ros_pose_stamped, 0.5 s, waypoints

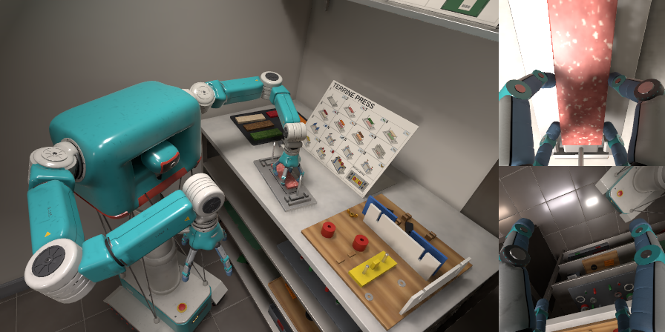R 454 -167 182, 0 0 -100, 0 100 0, 126, tips 0 -73 123, 72 0 123, 0 72 123, -72 0 123. L 405 384 48, 0 0 -100, -19 98 0, 76, tips 0 45 123, 44 0 123, 0 -45 123, -45 0 123. Base. Camera 763 -498 831, -41 67 -62, 82 56 6
right_pose: {position: {x: 0.4542, y: -0.1672, z: 0.1819}, orientation: {x: 0.000, y: -1.000, z: 0.000, w: 0.001}}
right_gripper: {position: 0.1261}
right_thumb: {thumb_x: 0.0000, thumb_y: -0.0726, thumb_z: 0.1232}
right_index: {index_x: 0.0724, index_y: 0.0000, index_z: 0.1233}
right_middle: {middle_x: 0.0000, middle_y: 0.0724, middle_z: 0.1233}
right_ring: {ring_x: -0.0724, ring_y: 0.0000, ring_z: 0.1233}
left_pose: {position: {x: 0.4047, y: 0.3839, z: 0.0482}, orientation: {x: -0.094, y: 0.996, z: 0.000, w: 0.002}}
left_gripper: {position: 0.0763}
left_thumb: {thumb_x: 0.0000, thumb_y: 0.0451, thumb_z: 0.1233}
left_index: {index_x: 0.0445, index_y: 0.0000, index_z: 0.1229}
left_middle: {middle_x: 0.0000, middle_y: -0.0446, middle_z: 0.1229}
left_ring: {ring_x: -0.0449, ring_y: 0.0000, ring_z: 0.1229}
base: {forward: 0.0000, left: 0.0000, turn_left: 0.000}

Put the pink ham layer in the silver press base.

right_pose: {position: {x: 0.4542, y: -0.1674, z: 0.1818}, orientation: {x: 0.000, y: -1.000, z: 0.000, w: 0.000}}
right_thumb: {thumb_x: 0.0000, thumb_y: -0.0725, thumb_z: 0.1232}
right_middle: {middle_x: 0.0000, middle_y: 0.0723, middle_z: 0.1233}
left_pose: {position: {x: 0.4023, y: 0.3838, z: 0.0367}, orientation: {x: -0.094, y: 0.996, z: 0.000, w: 0.001}}
left_gripper: {position: 0.0614}
left_thumb: {thumb_x: 0.0000, thumb_y: 0.0413, thumb_z: 0.1231}
left_index: {index_x: 0.0388, index_y: 0.0000, index_z: 0.1224}
left_middle: {middle_x: 0.0000, middle_y: -0.0389, middle_z: 0.1224}
left_ring: {ring_x: -0.0393, ring_y: 0.0000, ring_z: 0.1224}
base: {forward: -0.0002, left: 0.0000, turn_left: 0.000}
